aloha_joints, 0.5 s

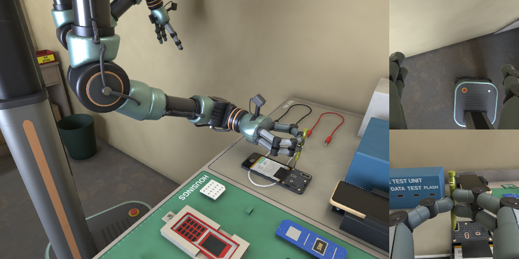R joints -13 1 83 85 74 20, 381 -467 82, 29 -96 -1, -96 -29 2, 0, tips 0 -10 130, 12 6 131, -12 6 131. L joints -4 2 129 1 -103 91, 440 242 160, 37 0 -93, 0 -100 0, 126, tips 0 75 145, 12 -74 147, -12 -74 147. Torso joints 794. Base. Camera -73 -733 398, 47 72 -51, 84 -54 0
[-0.073, 0.028, 2.257, 0.023, -1.802, 1.587, 1.00, 0.000, 0.075, 0.145, 0.012, -0.074, 0.147, -0.012, -0.074, 0.147, -0.230, 0.014, 1.441, 1.489, 1.287, 0.354, 0.00, 0.000, -0.010, 0.130, 0.012, 0.006, 0.131, -0.012, 0.006, 0.131, 0.794, 0.000, 0.000, 0.000]

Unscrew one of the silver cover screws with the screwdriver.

[-0.072, 0.026, 2.256, 0.021, -1.803, 1.586, 1.00, 0.000, 0.075, 0.145, 0.012, -0.074, 0.147, -0.012, -0.074, 0.147, -0.224, 0.014, 1.423, 1.486, 1.288, 0.365, 0.00, 0.000, 0.006, 0.121, 0.012, -0.012, 0.116, -0.012, -0.013, 0.113, 0.794, 0.000, 0.000, 0.000]
